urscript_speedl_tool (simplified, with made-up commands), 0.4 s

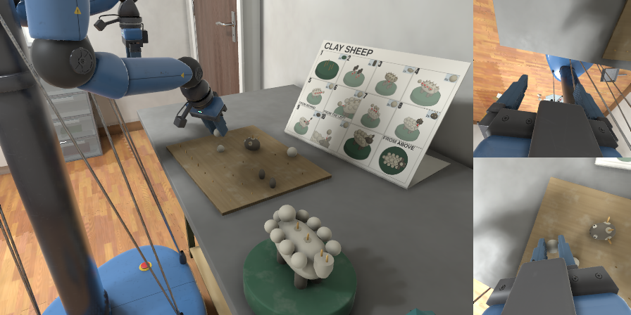R -68 403 943, 27 87 42, 84 0 -54, 26. L -326 253 1091, -7 100 -2, 39 0 -92, 94. Base. Camera 454, -2 47 88, 100 4 0

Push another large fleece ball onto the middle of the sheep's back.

right: speedl(in_tool([-0.041, 0.187, -0.099, -0.26, -0.10, 0.49]), a=5)
right: rq_move(255)
left: speedl(in_tool([0.000, 0.000, 0.000, 0.00, 0.00, 0.00]), a=5)
left: rq_move(0)
set_base([0.000, 0.000, 0.000])
